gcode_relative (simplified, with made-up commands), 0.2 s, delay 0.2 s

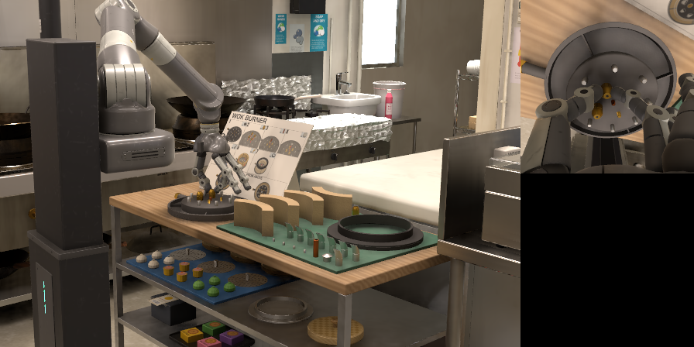R 502 311 72, 2 -5 -100, 43 -90 6, 11, tips 0 -19 175, 30 110 168, 0 16 176, -30 110 168. Camera -743 -1751 632, 56 80 -21, 82 -57 1

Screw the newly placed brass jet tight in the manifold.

G91 G1 X-0.1 Y0.5 Z0.1 A-0.1 B0.0 C-23.7 S0.0
